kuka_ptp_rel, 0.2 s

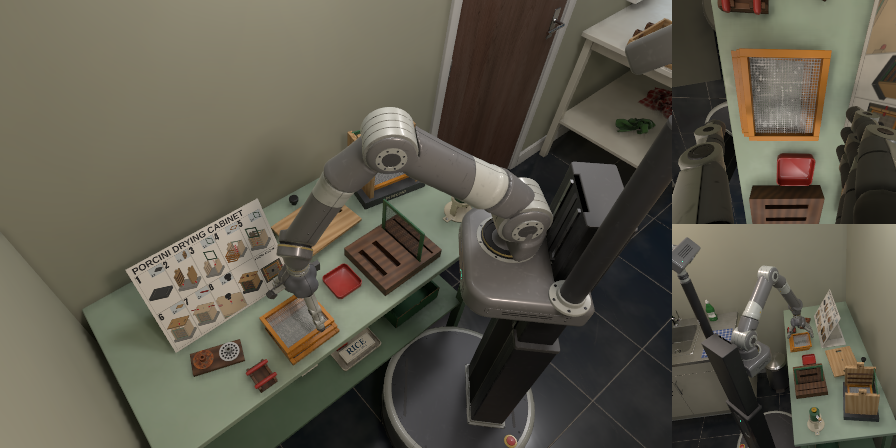R joints -11 48 -3 106 -4 28 45, 578 74 119, 2 -1 -100, 69 -72 2, 152, tips 0 -93 176, 30 91 178, 0 90 178, -30 91 178. Torso joints 981. Base. Camera 371 781 1357, 9 -63 -77, -99 -13 -1

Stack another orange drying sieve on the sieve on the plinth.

PTP_REL {A1 0.47, A2 1.80, A3 0.40, A4 -1.18, A5 -0.34, A6 -0.71, A7 -1.00}
